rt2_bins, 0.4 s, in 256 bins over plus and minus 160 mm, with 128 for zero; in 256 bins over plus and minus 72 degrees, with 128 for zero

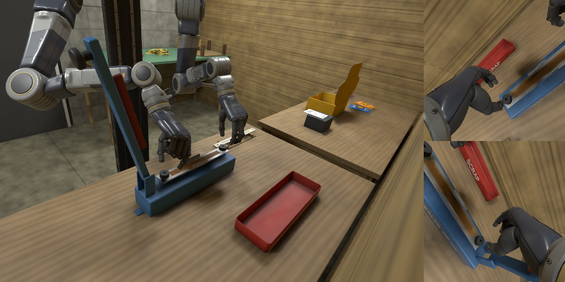R 501 -24 944, 18 -25 -95, 82 58 0, 28, tips 15 17 124, 15 76 125, 6 44 74, -10 40 66, -21 39 60. L 438 207 944, 0 0 -100, -100 -10 0, 44, tips 15 -17 124, 24 -76 125, 7 -76 125, -10 -40 66, -22 -39 60. Base. Camera 999 -230 1325, -72 48 -50, 50 86 10

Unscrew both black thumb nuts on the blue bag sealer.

0 124 125 125 128 127 115 197 128 132 128 128 125 128 128 128 128 128 128 128 128 128 128 125 127 125 128 128 115 152 128 124 128 128 130 128 128 130 128 128 128 128 128 128 128 128 128 128
